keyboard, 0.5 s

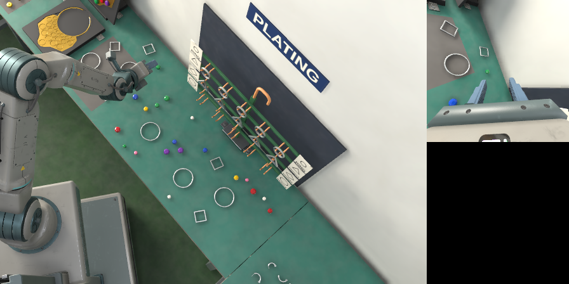R -94 1366 687, 40 65 64, 69 -68 25, 50. Base. Camera 1485, 9 95 30, 100 -9 0

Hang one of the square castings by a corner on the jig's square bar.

> a61 f31 w75 k12 e11 j14
